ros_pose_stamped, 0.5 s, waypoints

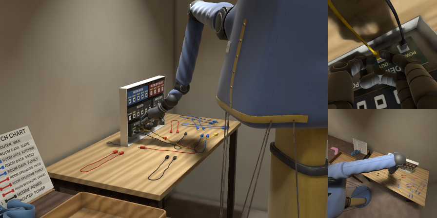R 374 -915 906, 59 -43 -69, 79 50 36, 0, tips 0 -26 171, 15 1 171, -15 -25 119. Base. Camera 657 1393 1573, -17 -96 -23, -98 18 0
pose: {position: {x: 0.3737, y: -0.9146, z: 0.9058}, orientation: {x: 0.498, y: 0.772, z: -0.023, w: 0.394}}
gripper: {position: 0.0000}
thumb: {thumb_x: 0.0000, thumb_y: -0.0259, thumb_z: 0.1714}
index: {index_x: 0.0152, index_y: 0.0012, index_z: 0.1714}
middle: {middle_x: -0.0152, middle_y: -0.0254, middle_z: 0.1188}
base: {forward: 0.0000, left: 0.0000, turn_left: 0.000}

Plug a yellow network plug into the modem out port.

pose: {position: {x: 0.3864, y: -0.9226, z: 0.9060}, orientation: {x: 0.497, y: 0.771, z: -0.022, w: 0.397}}
thumb: {thumb_x: 0.0000, thumb_y: -0.0106, thumb_z: 0.1670}
index: {index_x: 0.0152, index_y: -0.0210, index_z: 0.1564}
middle: {middle_x: -0.0152, middle_y: -0.0254, middle_z: 0.1186}
base: {forward: 0.0001, left: 0.0000, turn_left: 0.000}
